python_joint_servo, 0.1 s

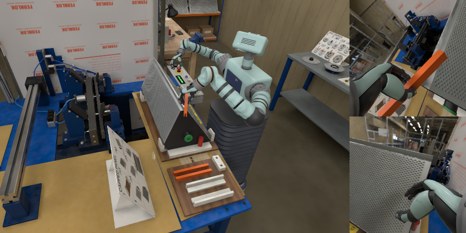R joints -26 70 47 116 132 -84 43, 319 -421 1155, 0 57 -82, 100 0 0, 40, tips 12 13 104, 17 65 105, 4 66 105. L joints 83 69 -42 102 119 -103 61, 492 207 1287, -1 1 -100, -92 40 1, 11, tips 13 -28 104, 18 -52 105, 3 -52 105. Torso joints 338. Base. Camera 903 1128 1984, -28 -73 -62, -95 32 5
right.servo_j([-0.456, 1.215, 0.817, 2.031, 2.301, -1.461, 0.743])
right.gripper.move(0.040)
right.move_thumb(0.012, 0.013, 0.104)
right.move_index(0.017, 0.065, 0.105)
right.move_middle(0.004, 0.066, 0.105)
left.servo_j([1.452, 1.211, -0.738, 1.787, 2.074, -1.801, 1.069])
left.gripper.move(0.011)
left.move_thumb(0.013, -0.028, 0.104)
left.move_index(0.018, -0.052, 0.105)
left.move_middle(0.003, -0.052, 0.105)
torso.move(0.338)
base.move(0.000, 0.000, 0.000)

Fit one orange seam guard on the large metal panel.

right.servo_j([-0.446, 1.207, 0.819, 2.032, 2.302, -1.476, 0.752])
right.move_thumb(0.013, 0.013, 0.104)
right.move_index(0.017, 0.066, 0.105)
right.move_middle(0.004, 0.065, 0.105)
left.servo_j([1.566, 1.114, -0.857, 1.817, 1.995, -1.850, 1.372])
left.gripper.move(0.000)
left.move_thumb(0.014, -0.040, 0.099)
left.move_index(0.018, -0.044, 0.102)
left.move_middle(0.003, -0.047, 0.103)
torso.move(0.337)
